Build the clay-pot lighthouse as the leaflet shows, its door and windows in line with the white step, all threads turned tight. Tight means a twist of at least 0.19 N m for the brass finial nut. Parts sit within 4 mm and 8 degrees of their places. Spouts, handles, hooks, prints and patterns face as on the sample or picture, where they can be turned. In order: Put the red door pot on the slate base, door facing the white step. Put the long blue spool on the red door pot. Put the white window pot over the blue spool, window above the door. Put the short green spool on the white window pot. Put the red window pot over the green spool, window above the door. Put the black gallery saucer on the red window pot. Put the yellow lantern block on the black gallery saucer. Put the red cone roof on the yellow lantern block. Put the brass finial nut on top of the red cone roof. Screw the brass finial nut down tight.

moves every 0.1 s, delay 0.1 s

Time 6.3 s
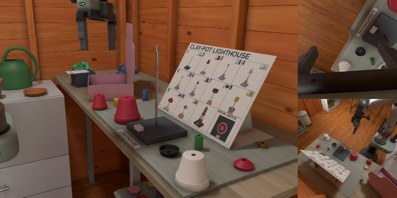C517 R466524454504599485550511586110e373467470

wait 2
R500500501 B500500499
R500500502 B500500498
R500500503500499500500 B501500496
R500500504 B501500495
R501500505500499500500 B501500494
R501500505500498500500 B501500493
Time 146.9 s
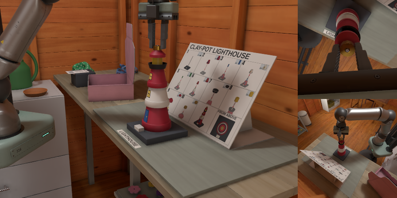C517 R507525470500600500582500443026e421479493

R500500500500554500500
R500500500499554500500
R500500500499554500500
R500500500500554500500e505506511
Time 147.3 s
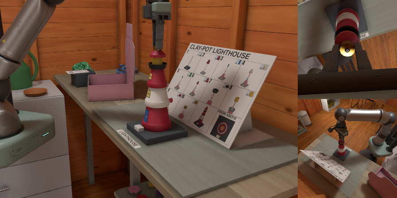C517 R507525471500600500512500401026e422481497

R500500500500554500500
R500500500499554500500
R500499500499554500500
R500499500500554500500e507508511
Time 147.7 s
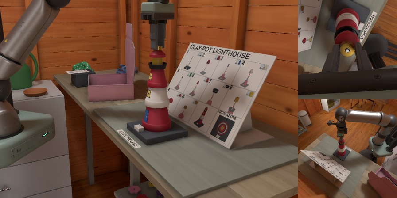C517 R507525471500600500443500418026e424483502

R500499500500554500500
R500499500500554500500
R500499499500554500500
R500499499500554500500e508510510
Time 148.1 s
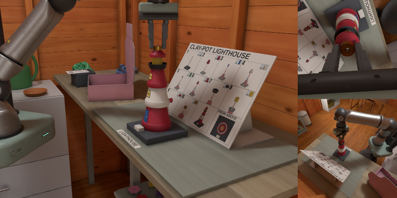C517 R507525471500600500400500498026e427486506

R500499500499554500500
R500499500499554500500
R500499500500554500500
R500499500500554500500e509511508
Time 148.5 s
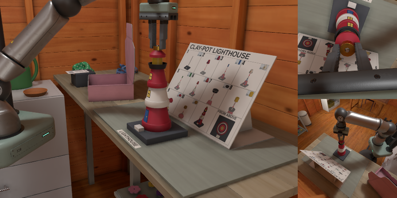C517 R507525471500600500432500573026e430491510

R500499500500554500500
R500499500500554500500
R500499500500550500510e508511505
R500499500500531500509
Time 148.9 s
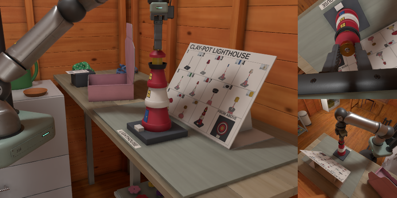C517 R507525471500600500498500600026e433495514

hold
R499500499500501500500
hold
hold
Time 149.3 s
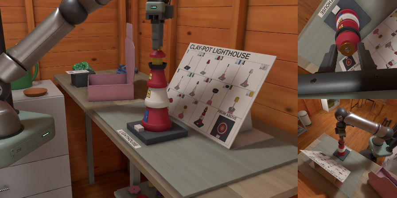C517 R507524470500600500525500597035e435497515

hold
R500500500500478500500
R500500500500457500500
R500500500500450500500e494491494
R501500500500450500500
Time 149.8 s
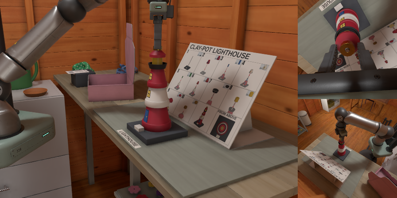C517 R507524470500600500492500600035e433495513

R500500500500450500500
R499500500500449500500
R500500500500450500500e495492494
R501500500500450500500
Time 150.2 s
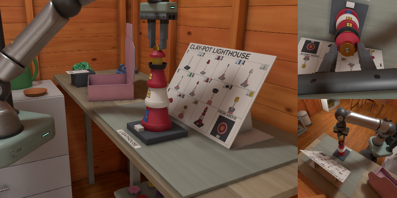C517 R507525470500600500431500573035e430490510

R500500500500449500500
R499499500500450500500
R500500500500450500500e495494492
R500500500500449500500
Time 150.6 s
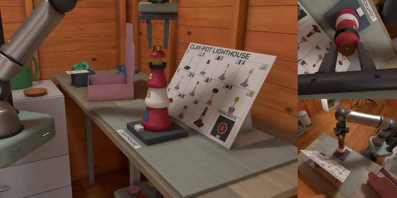C517 R507525470500600500400500503035e427486506

R500500500500450500500
R500500500500450500500
R500500500500449500500e497495492
R500500500500449500500
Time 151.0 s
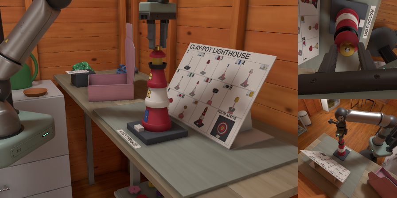C517 R507525470500600500427500432035e424483502

R500500500500450500500
R500500499500450500500
R500499500500450500500
R500500501500450500500e498497494
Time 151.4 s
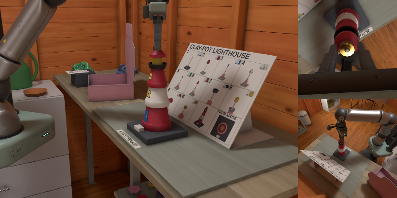C517 R507525470500600500496500400035e422481498

R500500500500449500500
R500500500500449500500
R500500499500450500500
R500500500500454500500
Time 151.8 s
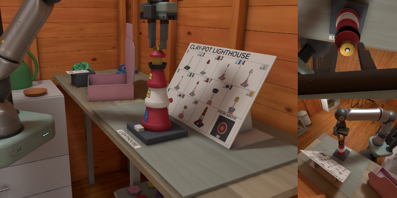C517 R507525470500600500575500434035e421480494

R500500500500472500500
R500500500500490500500
hold
R500500500500501500464
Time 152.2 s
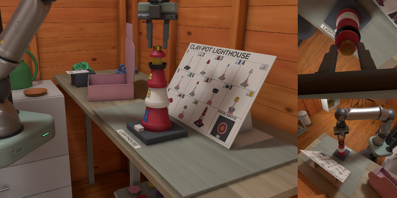C517 R507525470500600500596500473035e421479492

hold
hold
hold
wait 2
R500500500500523500500e502502507
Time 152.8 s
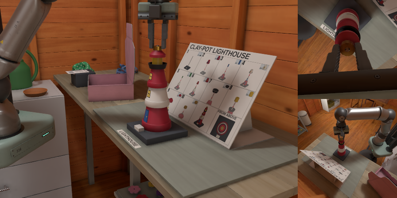C517 R507525470500600500596500472026e421479492

R500500500500546500500
R500500500499553500500
R500500500499554500500
R500500500500554500500e504505511
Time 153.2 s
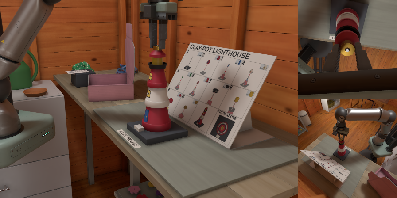C517 R507525470500600500559500419026e421480495

R500500500500554500500
R500500500500554500500
R500500500499554500500
R500500500499554500500e505506511
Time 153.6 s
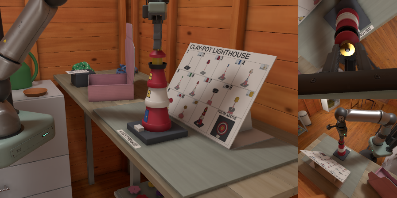C517 R507525471500600500479500402026e423482499

R500500500500554500500
R500500499499554500500
R500500499499554500500e506508511
R500500499500554500500
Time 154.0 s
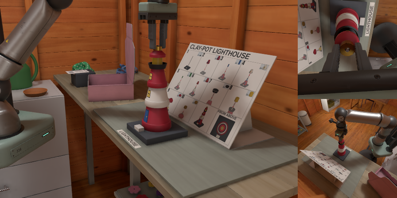C517 R507525471500600500413500450026e425484503

R500499499500554500500
R500499499499554500500e508509511
R500499499499554500500
R500499499500555500500
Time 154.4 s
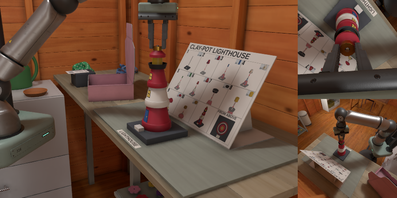C517 R507525471500600500405500531026e428488508

R500499499500552500500e508511508
R500499499500542500500
R499499500499532500500
R499499500499528500500
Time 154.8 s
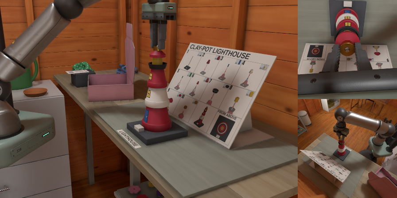C517 R507525471500600500448500585026e431492511

R499499500500527500500
R500499500500527500500
R500499500500525500500
R500499500500515500500
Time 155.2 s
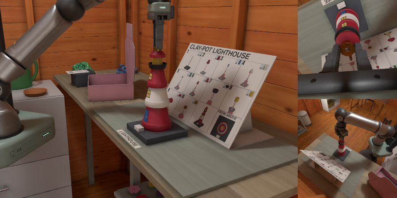C517 R507525471500600500482500598026e432494513

R499499500500505500500
hold
hold
R500499500500500500512
hold
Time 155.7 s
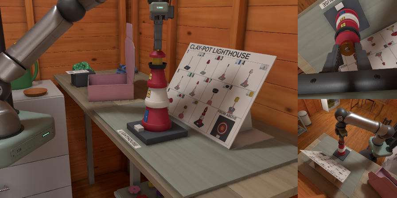C517 R507525471500600500495500600026e433495513

hold
hold
hold
hold
R500500500500481500500e499499500
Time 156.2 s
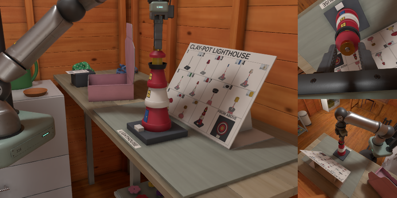C517 R507524470500600500496500600038e433495513

R500500500500461500497
R499500500500455500500
R499500499500456500500
R500500500500456500500e495494494
